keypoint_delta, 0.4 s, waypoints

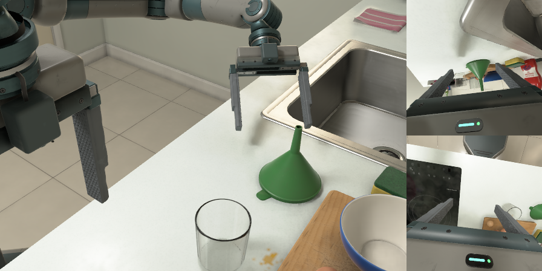R -152 322 283, 0 100 0, 60 0 80, 128. L 146 492 714, 4 54 -84, 100 -2 4, 128. Camera 1446, 1 59 80, 100 -1 0

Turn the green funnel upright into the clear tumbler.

R500500500500500500500500500 L525503473494512505493504508
